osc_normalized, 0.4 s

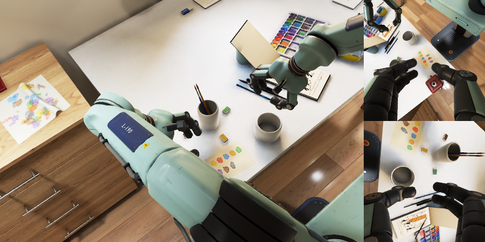R 531 -44 181, 35 14 -92, 92 15 37, 34, tips 0 -29 159, 15 27 160, -15 28 160. L 510 267 260, -15 -56 -82, -80 55 -23, 34, tips 0 29 177, 15 -27 178, -15 -27 178. Camera 165 466 975, 49 -26 -83, -60 -80 -10

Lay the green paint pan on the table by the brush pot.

[-0.005, 0.000, 0.005, 0.000, 0.000, 0.000, 0.55, 0.000, 0.000, 0.000, 0.000, 0.000, 0.000, 0.000, 0.000, 0.000, 0.000, 0.000, 0.000, 0.000, 0.000, 0.000, 0.55, 0.000, 0.000, 0.000, 0.000, 0.000, 0.000, 0.000, 0.000, 0.000]
